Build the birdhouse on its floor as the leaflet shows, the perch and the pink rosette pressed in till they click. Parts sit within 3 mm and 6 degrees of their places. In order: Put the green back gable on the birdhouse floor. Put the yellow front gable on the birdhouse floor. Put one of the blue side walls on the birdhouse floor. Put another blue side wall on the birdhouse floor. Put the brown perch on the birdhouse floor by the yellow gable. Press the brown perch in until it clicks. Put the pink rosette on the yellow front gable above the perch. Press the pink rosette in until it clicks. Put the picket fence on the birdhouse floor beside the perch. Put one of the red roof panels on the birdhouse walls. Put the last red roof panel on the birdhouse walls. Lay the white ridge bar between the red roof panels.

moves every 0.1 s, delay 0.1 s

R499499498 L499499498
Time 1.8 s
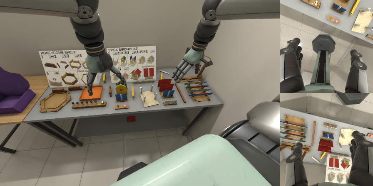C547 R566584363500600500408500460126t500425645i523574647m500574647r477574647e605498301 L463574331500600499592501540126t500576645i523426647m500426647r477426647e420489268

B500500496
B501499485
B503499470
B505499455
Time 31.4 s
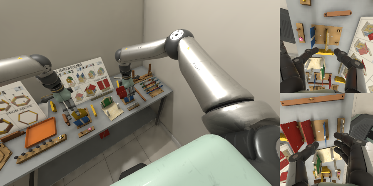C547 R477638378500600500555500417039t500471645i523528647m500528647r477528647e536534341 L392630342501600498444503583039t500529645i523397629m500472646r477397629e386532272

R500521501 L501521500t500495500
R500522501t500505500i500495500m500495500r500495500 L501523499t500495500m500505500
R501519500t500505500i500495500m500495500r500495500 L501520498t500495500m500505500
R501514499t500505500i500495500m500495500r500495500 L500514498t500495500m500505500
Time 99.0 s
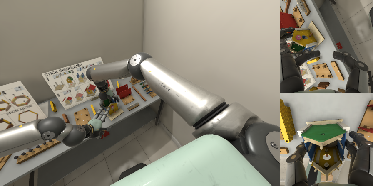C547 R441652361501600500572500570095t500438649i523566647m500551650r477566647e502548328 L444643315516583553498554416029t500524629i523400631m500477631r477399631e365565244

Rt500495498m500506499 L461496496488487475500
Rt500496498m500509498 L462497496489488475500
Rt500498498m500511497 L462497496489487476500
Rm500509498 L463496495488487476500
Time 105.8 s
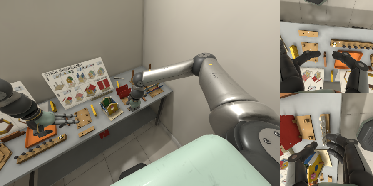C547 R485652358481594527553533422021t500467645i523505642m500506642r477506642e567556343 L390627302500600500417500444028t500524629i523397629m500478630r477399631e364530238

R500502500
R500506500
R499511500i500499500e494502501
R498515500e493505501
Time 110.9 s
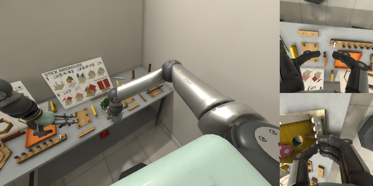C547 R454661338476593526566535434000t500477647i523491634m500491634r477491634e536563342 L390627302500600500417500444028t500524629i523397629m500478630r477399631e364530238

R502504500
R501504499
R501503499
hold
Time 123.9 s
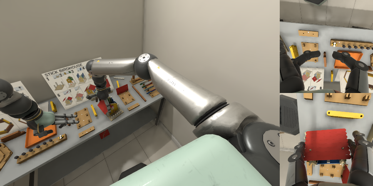C547 R436645354490599488430502572111t500432648i523574647m500562649r477574647e508551332 L391628302500600500417500444028t500524629i523397629m500478630r477399631e364530238

hold
R502499499500499501500t500493498m500500501
Rt500494498m500496502
Rt500494498m500495503
hold
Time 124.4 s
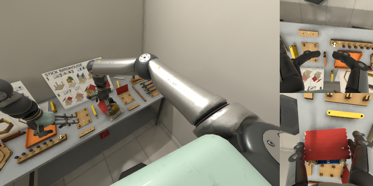C547 R436645354489599488430501571116t500428647i523574647m500562649r477574647e508551332 L391628302500600500417500444028t500524629i523397629m500478630r477399631e364530238

Rt500499500m500497502
Rt500502501m500503500
Rm500508498
Rt500504501m500513496
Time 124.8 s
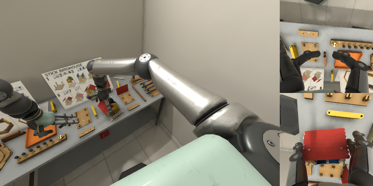C547 R436645354489599488430501571118t500426646i523574647m500562651r477574647e508551332 L391628302500600500417500444028t500524629i523397629m500478630r477399631e364530238

Rm500513495
Rt500501500m500508497
R501499499t500499500
Rt500498499
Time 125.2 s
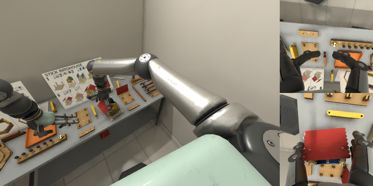C547 R436645354489599488430501571126t500429647i523574647m500575647r477574647e508551332 L391628302500600500417500444028t500524629i523397629m500478630r477399631e364530238

Rt500496498m500499500
R502494499
R502488499
R503479501501499500500
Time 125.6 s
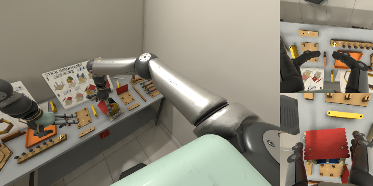C547 R436644354489599488430501571126t500426646i523574647m500574647r477574647e508551332 L391628302500600500417500444028t500524629i523397629m500478630r477399631e364530238

R505472503502497499500
R510468511508489499500
R517470520515480499500e514468504
R525477529522472498500
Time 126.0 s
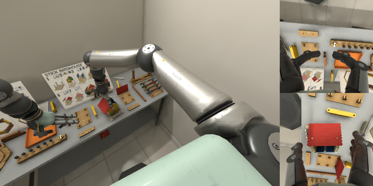C547 R438632358491599495422496562126t500425645i523574647m500574647r477574647e511543333 L391628302500600500417500444028t500524629i523397629m500478630r477399631e364530238

R529486534526467497500
R530494537528464497500
R531500538528464498500
R531504537527465498500
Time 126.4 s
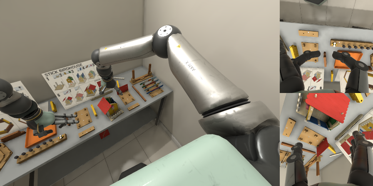C547 R450627374488595529402484512126t500425645i523574647m500574647r477574647e523531337 L391627302500600500417500444028t500524629i523397629m500478630r477399631e364530238

R528508534525468498500e543504511
R524516529522472498500e540516511
R520524523517478499500e536529511
R516529519514482499500e532536509
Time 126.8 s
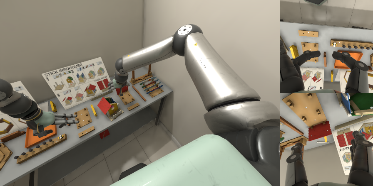C547 R460633389473582551407491464126t500425645i523574647m500574647r477574647e541531342 L390627302500600500417500444028t500524629i523397629m500478630r477399631e364530238

R515531516512485499500e531540506
R512526511509489500500e524535504
R508517507506492500500e516525502
R504507503504496500500e507513500
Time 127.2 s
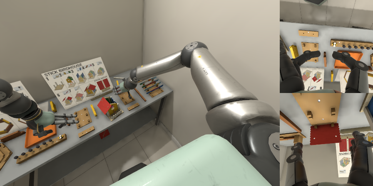C547 R465644395463574556416499446126t500425645i523574647m500574647r477574647e554545344 L390627302500600500417500444028t500524629i523397629m500478630r477399631e364530237

hold
R500499500
hold
R500501500
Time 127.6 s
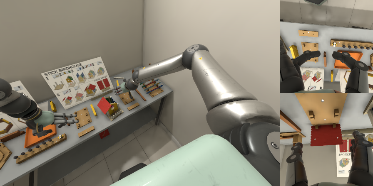C547 R465645396462572557417500444126t500425645i523574647m500574647r477574647e556548344 L390627302500600500417500444028t500524629i523397629m500478630r477399631e364530237

R498504503
R496509507 L501499499
R494514510
R492516512
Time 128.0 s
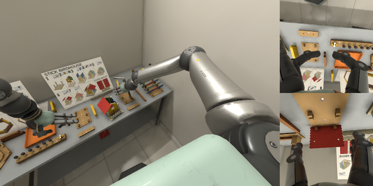C547 R464648398462573557417500444126t500425645i523574647m500574647r477574647e554550344 L390627302500600500417500444028t500524629i523397629m500478630r477399631e364530237

R492515512
R494513510
R496509507
R497506505
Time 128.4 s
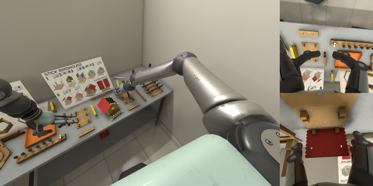C547 R461654403462573557417500444126t500425645i523574647m500574647r477574647e549555344 L390627302500600500417500444028t500524629i523397629m500478630r477399631e364530237

hold
hold
R501499499
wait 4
R500499500
hold
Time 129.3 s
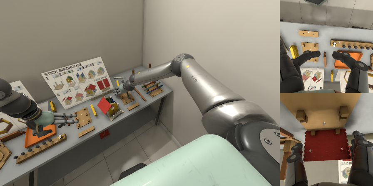C547 R460656404462572557417500444126t500425645i523574647m500574647r477574647e547557344 L390627302500600500417500444028t500524629i523397629m500478630r477399631e364530237

hold
hold
Rt500493496m500500499
Rt500503501m500492503
Rt500507503m500491503
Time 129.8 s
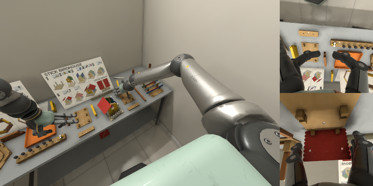C547 R459656404462572557417500444126t500422644i523574647m500573647r477574647e547557344 L390627302500600500417500444028t500524629i523397629m500478630r477399631e364530237

Rt500510504m500491503
Rm500495501
Rt500505502m500497501
Rt500504501m500497500
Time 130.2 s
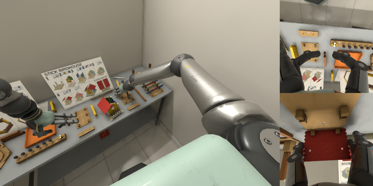C547 R459656404462572557417500444115t500431648i523574647m500564650r477574647e547557344 L390627302500600500417500444028t500524629i523397629m500478630r477399631e364530237

Rm500497500
Rt500501500m500498500
Rm500498500
Rm500497500
hold
Rt500501500
R501496499
R501492499
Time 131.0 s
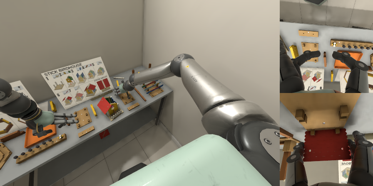C547 R459656404462572557417500444112t500432647i523574647m500562649r477574647e547557344 L390627302500600500417500444028t500524629i523397629m500478630r477399631e364530237

R501485500
R501479499e502486501
R501473498499498499500
R501470496499494496500
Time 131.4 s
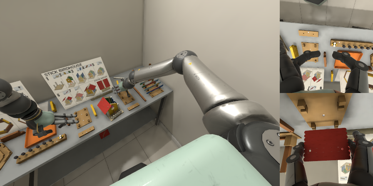C547 R459649404462573557417500444112t500432647i523574647m500561649r477574647e548554344 L390627302500600500417500444028t500524629i523397629m500478630r477399631e364530237

R500473490499485490500
R500479485498476484500
R499486481498469479500e490481498
R499491479498464477500e484487498
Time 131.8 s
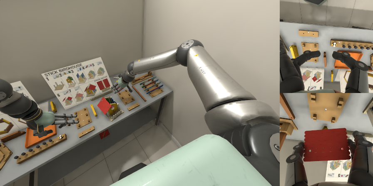C547 R459640400461580545436512424112t500432647i523574647m500561649r477574647e549544344 L390627302500600500417500444028t500524629i523397629m500478630r477399631e364530238

R499496478497462476500e475489497
R500500479497463476500
R500504479497463475500
R501506480498463475500e455503491
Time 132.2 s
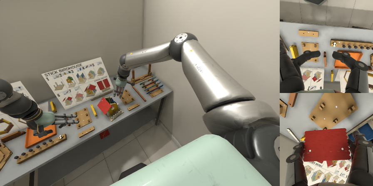C547 R459640390474594523494522403112t500432647i523574647m500561649r477574647e540537342 L390628302500600500417500444028t500524629i523397629m500478630r477399631e364530238

R500506480498464476500e454511489
R501508478497464476500e451516486
R499507479498467478500e450514482
R497508479498473482500e454511480
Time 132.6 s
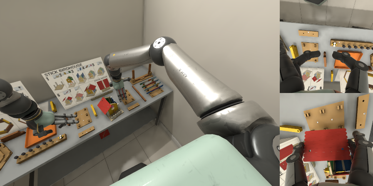C547 R460643381500599512552511415112t500432647i523574647m500561649r477574647e522539338 L390627302500600500417500444028t500524629i523397629m500478630r477399631e364530237

R495505483499483488500e465508483
R495503488500492494500
R498502494
R501501498
